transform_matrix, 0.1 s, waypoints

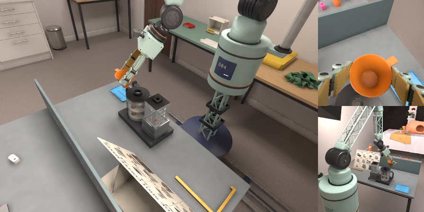R 728 -210 286, 47 -34 -82, -58 -81 0, 90. Camera 1118 428 767, -53 -52 -68, -75 66 7
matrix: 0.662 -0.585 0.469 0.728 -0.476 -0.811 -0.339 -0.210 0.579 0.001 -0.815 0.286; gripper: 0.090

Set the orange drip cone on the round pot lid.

matrix: 0.677 -0.563 0.474 0.713 -0.459 -0.826 -0.327 -0.188 0.576 0.004 -0.818 0.289; gripper: 0.089
